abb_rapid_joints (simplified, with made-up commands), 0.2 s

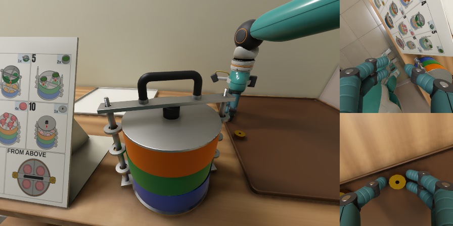R joints 85 36 -86 46 96 -73 50, 607 -216 23, 0 -1 -100, 92 -40 0, 32, tips 0 -25 145, 12 24 147, -12 24 147. L joints 132 88 -100 121 -59 89 15, 342 255 335, 0 0 -100, 76 -65 0, 25, tips 0 22 146, 12 -21 147, -12 -21 146. Torso joints 482. Base. Head -1 30. Camera 199 -1 261, 87 -1 -50, -1 -100 0
T_ROB_R: MoveAbsJ [84.7,35.8,-86.1,46.1,96.2,-73.1,50.2], v10, fine, tool0;
T_ROB_R: g_MoveTo 32.0;
T_ROB_R: Set_thumb [0.0,-25.0,145.4];
T_ROB_R: Set_index [11.5,24.0,146.6];
T_ROB_R: Set_middle [-11.5,24.1,147.0];
T_ROB_L: MoveAbsJ [131.9,87.6,-99.7,121.3,-58.7,88.8,15.2], v10, fine, tool0;
T_ROB_L: g_MoveTo 25.5;
T_ROB_L: Set_thumb [0.0,21.8,145.6];
T_ROB_L: Set_index [11.5,-20.9,146.6];
T_ROB_L: Set_middle [-11.5,-20.7,146.4];
Set_torso [481.5];
Set_base [0.0,0.0,0.0];
Set_head [-0.8,30.1];

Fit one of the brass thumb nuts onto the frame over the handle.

T_ROB_R: g_MoveTo 21.8;
T_ROB_R: Set_thumb [0.0,-20.6,145.4];
T_ROB_R: Set_index [11.5,19.5,146.5];
T_ROB_R: Set_middle [-11.5,18.7,147.0];
T_ROB_L: g_MoveTo 25.6;
T_ROB_L: Set_thumb [0.0,21.2,145.7];
T_ROB_L: Set_index [11.5,-20.7,146.7];
T_ROB_L: Set_middle [-11.5,-20.6,146.4];
